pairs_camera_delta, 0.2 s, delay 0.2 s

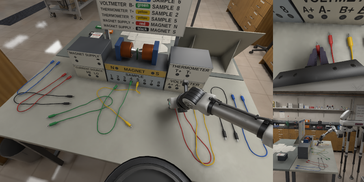R 200 71 708, -5 20 98, 99 -8 7, 11. Base. Head 12 49. Camera 595, 0 -66 -75

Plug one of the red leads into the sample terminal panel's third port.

position x=-6 y=-18 z=-25 rotation rx=+0.0 ry=+1.3 rz=+1.5 grip=-11 | head pan=+0.1 tilt=-0.2
